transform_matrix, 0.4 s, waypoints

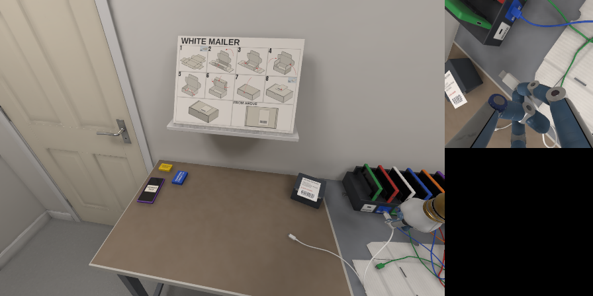R 495 -318 144, 42 4 -90, -90 -10 -43, 12, tips 0 28 101, 4 4 143, -8 3 144. Base. Camera 26 165 720, 79 13 -60, 17 -99 0
matrix: 0.104 -0.899 0.424 0.495 -0.995 -0.095 0.043 -0.318 0.002 -0.427 -0.904 0.144; gripper: 0.012; thumb: 0.000 0.028 0.101; index: 0.004 0.004 0.143; middle: -0.008 0.003 0.144
base: 0.000 0.000 0.000

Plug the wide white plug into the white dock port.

matrix: 0.017 -0.908 0.419 0.548 -1.000 -0.023 -0.008 -0.345 0.017 -0.419 -0.908 0.075; index: -0.011 0.002 0.134; middle: 0.002 0.003 0.139
